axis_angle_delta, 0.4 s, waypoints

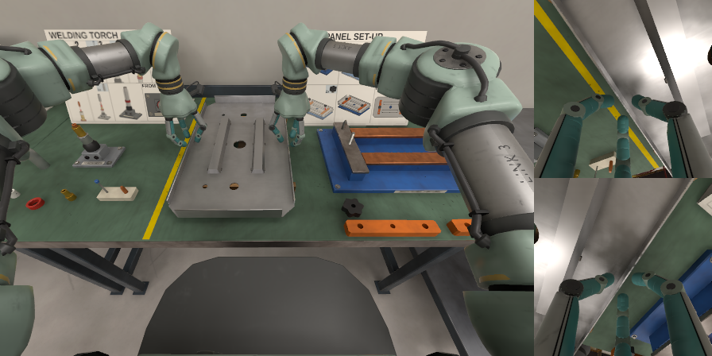R 608 -65 912, 0 0 -100, 0 -100 0, 30, tips 0 -23 147, 20 11 147, -20 11 147. L 607 239 912, 0 1 -100, 0 -100 -1, 30, tips 0 23 147, 20 -12 147, -20 -11 147. Base. Head 0 48. Camera 106 1 1295, 66 0 -75, 0 -100 0

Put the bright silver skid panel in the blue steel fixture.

right position: 0.0 0.1 -0.8; rotation: -0.13 -0.89 0.44 0.1; gripper: 3.0; thumb: 0.0 0.0 0.0; index: 0.0 0.0 0.0; middle: 0.0 0.0 0.0
left position: 0.0 0.0 -0.8; rotation: -0.25 -0.92 -0.31 0.1; gripper: 3.0; thumb: 0.0 0.0 0.0; index: 0.0 0.0 0.0; middle: 0.0 0.0 0.0
base: 0.0 0.0 0.0
